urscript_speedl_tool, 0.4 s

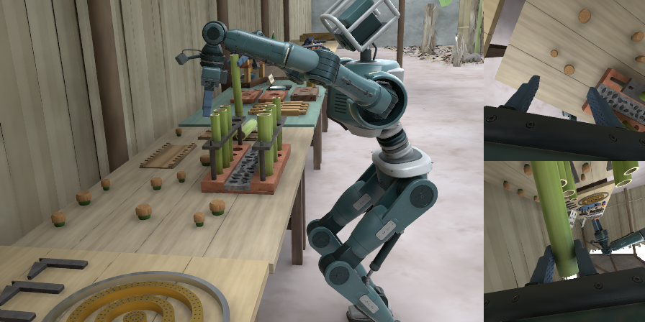R -39 213 1943, -42 34 -84, 90 1 -45, 31. L -112 275 1383, -18 98 1, -8 -2 100, 77. Base. Camera 1350, -1 30 95, 100 5 0

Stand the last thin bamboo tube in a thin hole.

speedl(in_tool([-0.016, -0.015, 0.071, -0.01, -0.16, 0.01]), a=5) # right
rq_move(255) # right
speedl(in_tool([0.000, 0.000, 0.000, 0.00, 0.00, 0.00]), a=5) # left
rq_move(78) # left
set_base([0.000, 0.000, 0.000])
